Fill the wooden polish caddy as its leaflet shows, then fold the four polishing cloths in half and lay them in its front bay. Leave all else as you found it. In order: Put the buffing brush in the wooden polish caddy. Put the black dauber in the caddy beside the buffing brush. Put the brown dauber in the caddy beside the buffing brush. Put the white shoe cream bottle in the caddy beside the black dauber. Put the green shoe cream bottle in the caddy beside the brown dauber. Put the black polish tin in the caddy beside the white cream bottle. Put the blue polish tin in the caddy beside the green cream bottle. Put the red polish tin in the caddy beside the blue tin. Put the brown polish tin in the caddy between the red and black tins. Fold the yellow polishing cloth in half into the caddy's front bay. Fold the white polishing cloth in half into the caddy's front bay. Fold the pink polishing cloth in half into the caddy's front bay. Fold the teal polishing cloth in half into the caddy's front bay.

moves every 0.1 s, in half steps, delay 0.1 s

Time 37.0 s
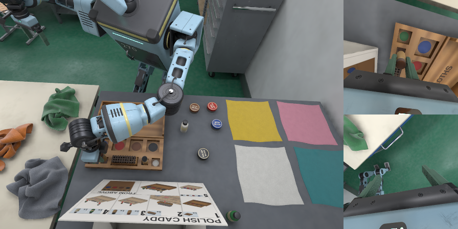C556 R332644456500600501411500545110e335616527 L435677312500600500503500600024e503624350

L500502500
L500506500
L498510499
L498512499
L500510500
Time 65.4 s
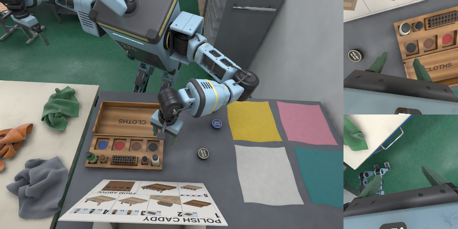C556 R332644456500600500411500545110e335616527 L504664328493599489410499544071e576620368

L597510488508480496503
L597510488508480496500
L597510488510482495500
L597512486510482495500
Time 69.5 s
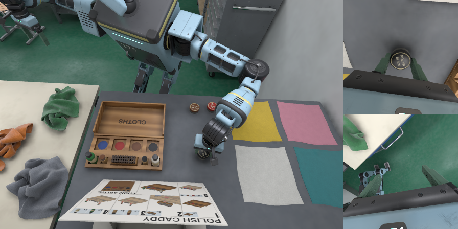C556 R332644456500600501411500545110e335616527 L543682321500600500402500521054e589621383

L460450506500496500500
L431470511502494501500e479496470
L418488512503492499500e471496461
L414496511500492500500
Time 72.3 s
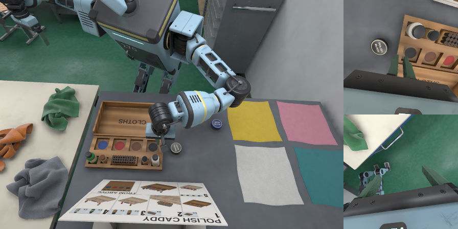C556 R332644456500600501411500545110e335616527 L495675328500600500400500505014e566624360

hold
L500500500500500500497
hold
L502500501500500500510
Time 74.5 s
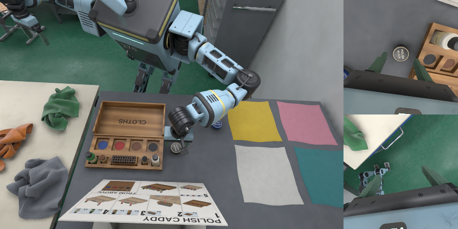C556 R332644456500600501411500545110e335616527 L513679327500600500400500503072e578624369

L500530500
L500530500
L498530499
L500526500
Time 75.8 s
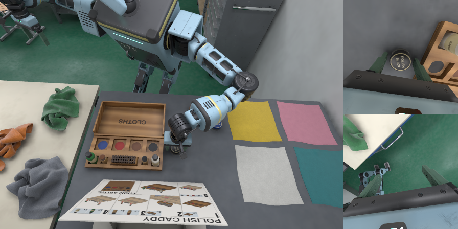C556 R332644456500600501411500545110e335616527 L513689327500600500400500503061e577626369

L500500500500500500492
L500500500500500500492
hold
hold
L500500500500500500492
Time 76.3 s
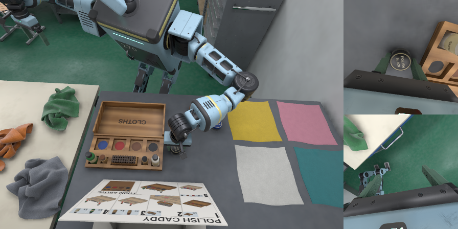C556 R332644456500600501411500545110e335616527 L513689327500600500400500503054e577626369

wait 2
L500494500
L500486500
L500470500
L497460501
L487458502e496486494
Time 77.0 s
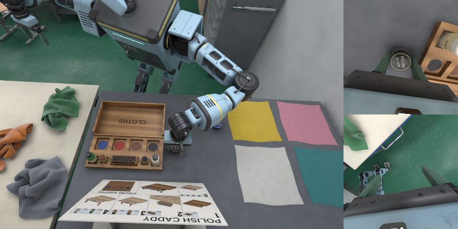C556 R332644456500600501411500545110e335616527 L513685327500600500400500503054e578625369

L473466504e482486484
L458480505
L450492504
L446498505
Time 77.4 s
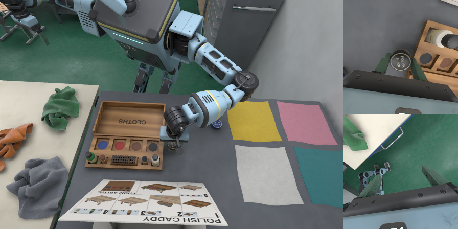C556 R332644456500600501411500545110e335616527 L506679328500600500400500503054e572624365

L446500505
L447500506
L447498506
L450502504
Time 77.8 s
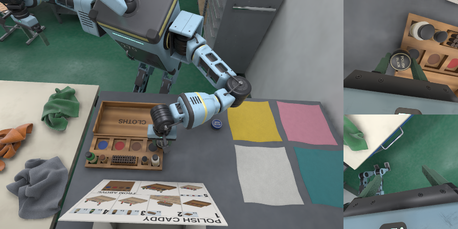C556 R332644456500600501411500545110e335616527 L494679329500600500400500503054e564625359

L457508502
L472512501
L487512502
L496506501
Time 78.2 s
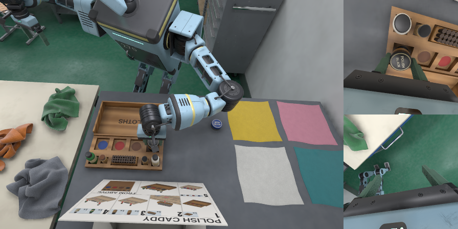C556 R332644456500600501411500545110e335616527 L486680330500600500400500503054e559627357

hold
hold
L500502500
L500506500
L500510500
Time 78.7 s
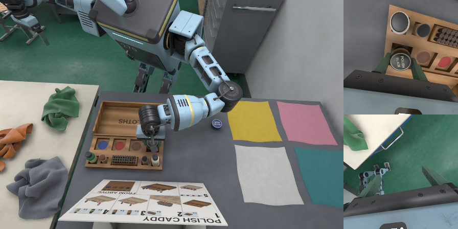C556 R332644456500600501411500545110e335616527 L486681330500600500400500503054e559627357

L500512500
L500512500
L500510500
L500510500
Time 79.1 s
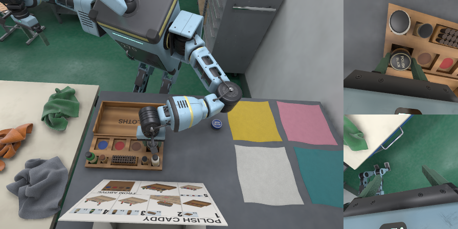C556 R332644456500600501411500545110e335616527 L486684330500600500400500503054e558628357

L500510500
L500508500
L498504499
hold
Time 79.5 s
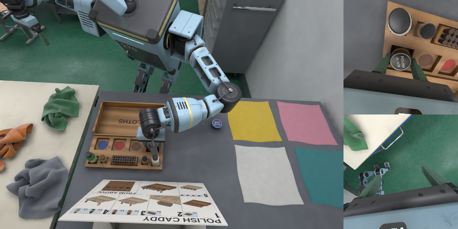C556 R332644456500600501411500545110e335616527 L486686330500600500400500503054e558629357

hold
hold
L502500501500500500510
L500500500500500500509
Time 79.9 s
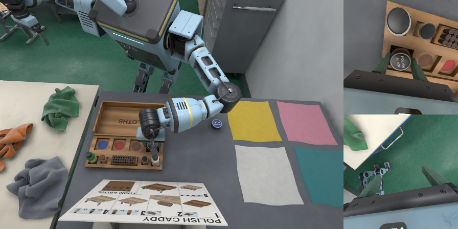C556 R332644456500600501411500545110e335616527 L486686330500600500400500503061e558629357

hold
hold
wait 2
L502488501
L502472501
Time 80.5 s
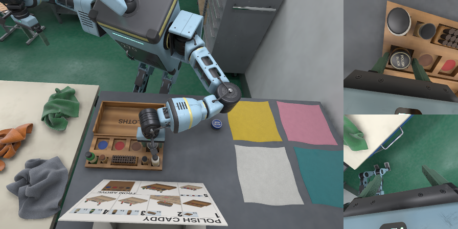C556 R332644456500600501411500545110e335616527 L486686330500600500400500503063e558629357

L505450504e506472500
L516436508e517470506
L545448517e545480523
L575474529500500500503e570488543
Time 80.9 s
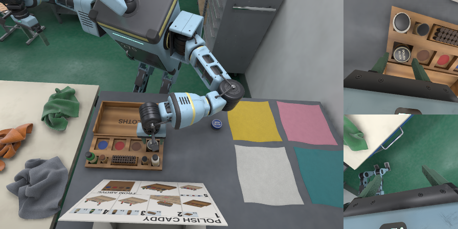C556 R332644456500600500411500545110e335616527 L489674331500600499400500503063e563624359

L590492534e581490555
L592498535e577490560
L590498534e576488568
L589498536502500501503
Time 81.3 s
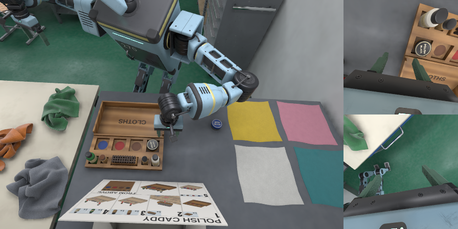C556 R332644456500600501411500545110e335616528 L508672338500600499400500503066e580621372

L589498536
L590500534501500498500
L592498535
L590498534501500498503e552486591
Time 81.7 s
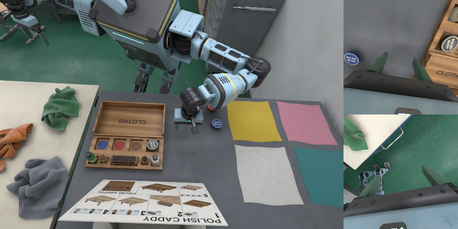C556 R332644456500600500411500545110e335616528 L528672346500600500400500503069e594617390

L588498534e542492590
L589498536e534488594
L592500535e530486599
L589504536e521486594
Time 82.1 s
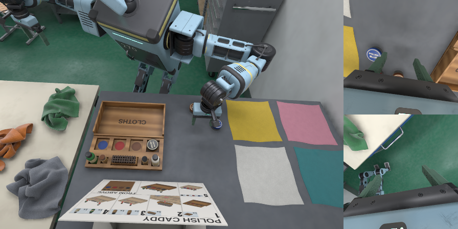C556 R332644456500600500411500545110e335616527 L547672354500600500400500503072e602615412

L578516531
L567530527500500500503
L543532517
L523524508
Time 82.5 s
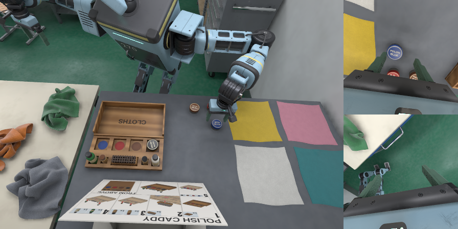C556 R332644456500600500411500545110e335616528 L563676360499600500400499503075e604612426

L510512501
hold
L500500500
hold
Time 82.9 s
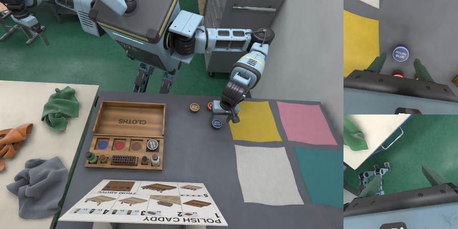C556 R332644456500600501411500545110e335616528 L565678360500600500400500503075e604612426

L500502500
L500506500
L498512499500500500496
L498522499
L500532500503500499495
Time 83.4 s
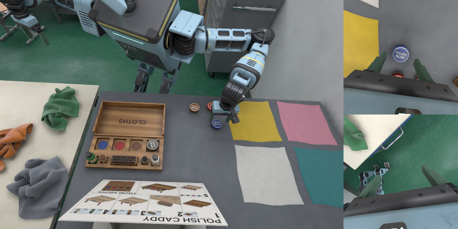C556 R332644456500600501411500545110e335616528 L565680360500600499400500503070e604612426

L501536498
L500536500500500500500e500508494
L500526500
L500514500
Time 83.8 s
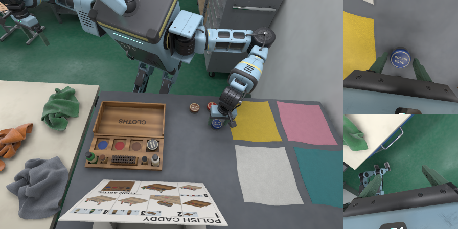C556 R332644456500600501411500545110e335616527 L565688360500600501400500503068e604613424

L500506500
hold
hold
L500500500500500500492
hold
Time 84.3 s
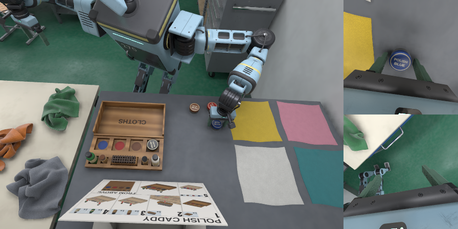C556 R332644456500600500411500545110e335616527 L565689360500600500400500503068e604613423

hold
L500500500500500500492
hold
L500500500500500500492
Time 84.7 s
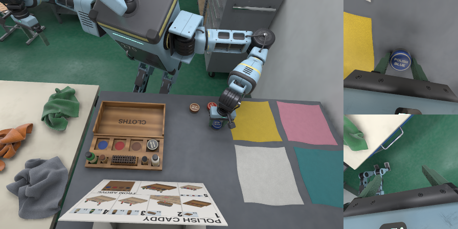C556 R332644456500600501411500545110e335616527 L565689360500600500400500503054e604613423

hold
L500500500500500500492
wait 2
L498490499
L498478499
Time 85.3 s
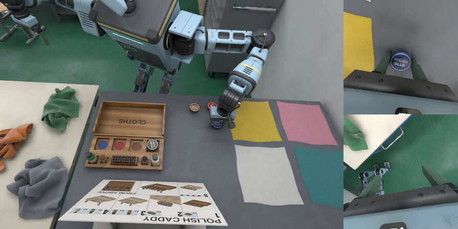C556 R332644456500600501411500545110e335616527 L565688360500600500400500503053e604613423

L498456499
L492438497
L473438493
L451450490e497508465
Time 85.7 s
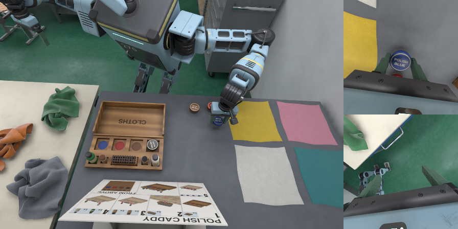C556 R332644456500600500411500545110e335616527 L562677360500600500400500503053e604612424

L433472486e496516448
L424492483
L420500481
L420500481
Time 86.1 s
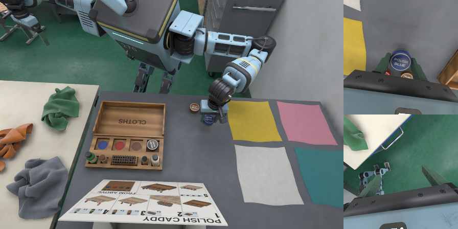C556 R332644456500600501411500545110e335616527 L546673356500600500400500503053e602615409

L419500483
L419500483
L419500483
L417500483499500502500
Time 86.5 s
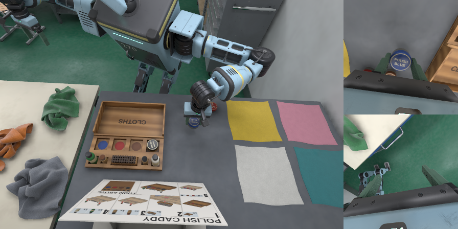C556 R332644456500600501411500545110e335616527 L529673353501600500400501503053e595617391

L419500483
L419500483
L422500482
L419500483
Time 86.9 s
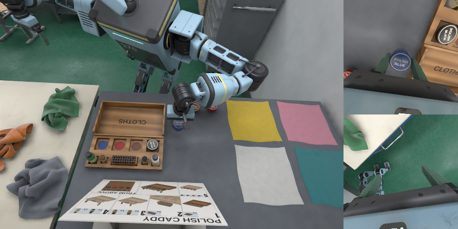C556 R332644456500600501411500545110e335616527 L511674349500600500400500503053e583621375

L419500483e433504435
L419500483e431502441
L421498484
L419500483
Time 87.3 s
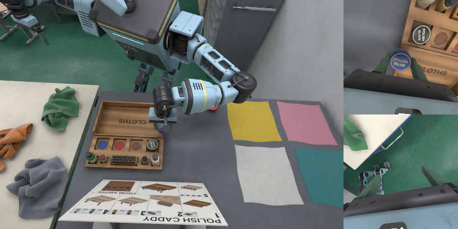C556 R332644456500600500411500545110e335616527 L493673345500600500400500503053e568623362

L419500483
L419498483
L419498483
L419500483
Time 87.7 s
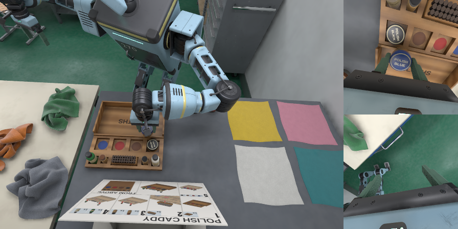C556 R332644456500600501411500545110e335616527 L475673342500600500400500503053e551625353

L421500484e426496475
L421500484
L419498483
L420498481
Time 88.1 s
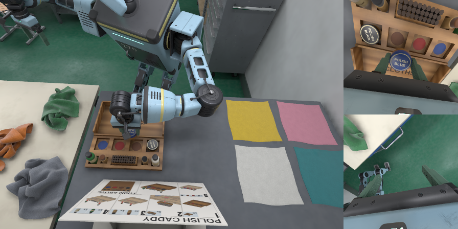C556 R332644456500600501411500545110e335616527 L458674338501600500400501503053e534625348

L420500481
L421500484
L419500483
L421502484
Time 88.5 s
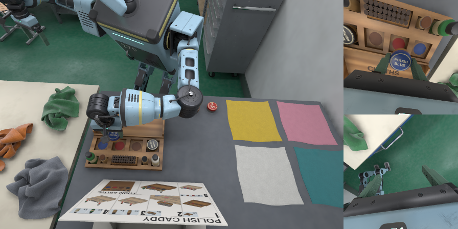C556 R332644456500600501411500545110e335616527 L440674334501600500400501503053e515625348

L435518487
L451536490
L471536492e470510507
L486526497
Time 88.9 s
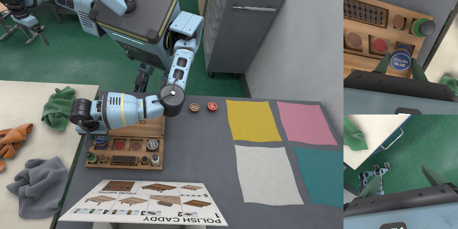C556 R332644456500600501411500545110e335616527 L429679332500600500400500503053e504627350

L496512501
L500506500
hold
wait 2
L501504498
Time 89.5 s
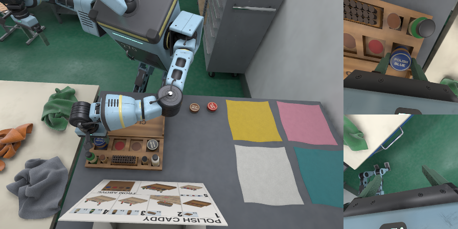C556 R332644456500600501411500545110e335616527 L428681332500600500400500503053e503627350

L499508497
L499510497502500501500
L499510497
L501510498
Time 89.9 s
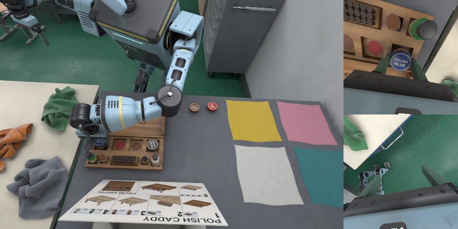C556 R332644456500600501411500545110e335616527 L428683331500600501400500503053e503629350

L500510500
L500510500
L500510500
L500506500
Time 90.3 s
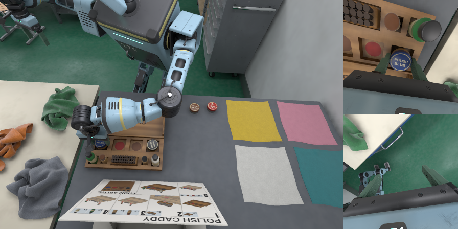C556 R332644456500600501411500545110e335616527 L428685331500600501400500503053e503630350

hold
hold
L500500500500500500510
L500500500500500500509
hold
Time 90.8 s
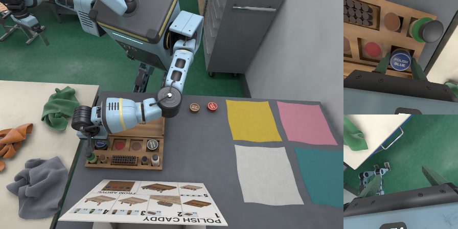C556 R332644456500600501411500545110e335616527 L428686331500600501400500503062e503630350

hold
hold
hold
L500490500
L500474500
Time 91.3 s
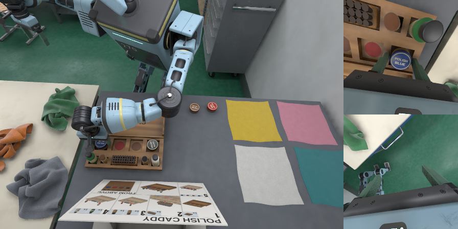C556 R332644456500600501411500545110e335616527 L428686331500600501400500503062e503630350

L504452501
L513436504500500500503
L540444511e544470489
L568464518500500500504
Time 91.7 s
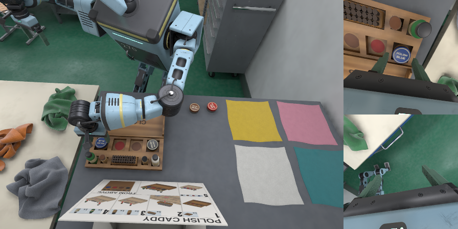C556 R332644456500600500411500545110e335616527 L430675332499600500400499503066e507624349

L583478522
L585488524500500500503
L586490527
L586490527503500499503
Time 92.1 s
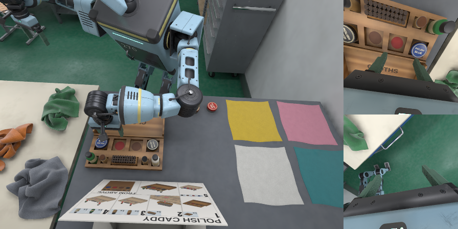C556 R332644456500600500411500545110e335616527 L448670337499600500400499503071e527623348

L583492524
L575492521e576492513
L554494516
L532496511
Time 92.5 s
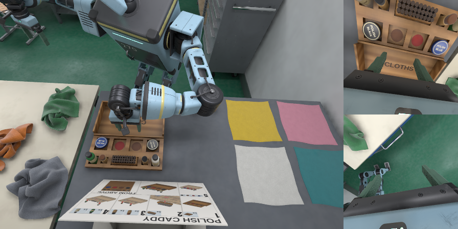C556 R332644456500600501411500545110e335617527 L465668342499600500400499503074e542622350

L515500505
hold
L500500500
hold
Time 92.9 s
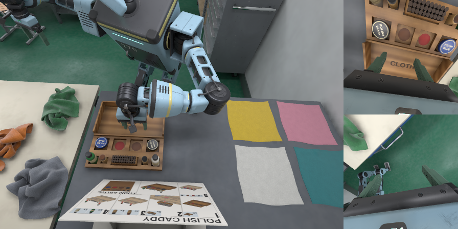C556 R332644456500600500411500545110e335616527 L468668343500600501400500503074e544622351

B499500500
B490499504
B476498510
B462496516
B454496518
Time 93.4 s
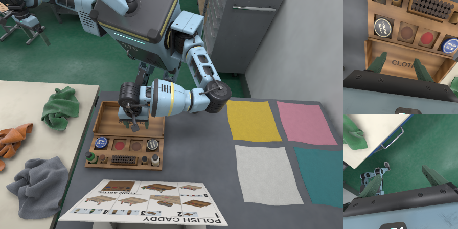C556 R335644459501600501410500543110e337616532 L472668348500600501400500501074e551622361

B455496518
B466497514
B483498507
hold
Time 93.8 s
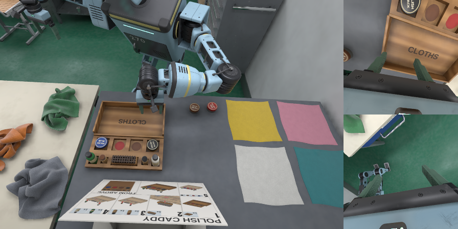C556 R343643470500600500408500539110e340616541 L485667366499600500400499496074e561622379

hold
hold
hold
hold
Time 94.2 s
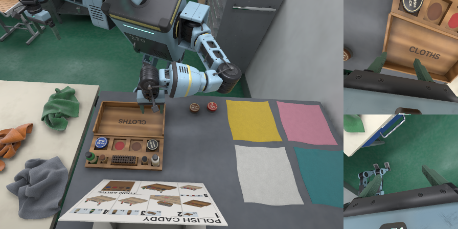C556 R342644469500600501408500539110e340616540 L484668365500600501400500496074e560622378

hold
hold
L511500504
L527500509
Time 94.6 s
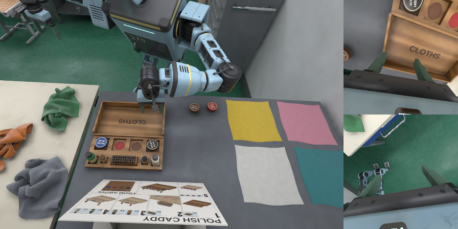C556 R342644469500600501408500539110e340616540 L485668365500600501400500497074e561622378

L548502514500502500500
L568504518
L583504524500502500500
L588502527
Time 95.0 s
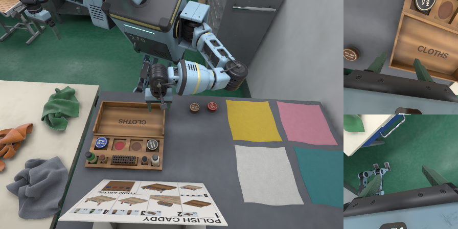C556 R342644469500600501408500539110e340616540 L497668368500600501400500498074e575623385

L590502528500502500500
L590504526501502498500
L590504526501502498500
L590502526
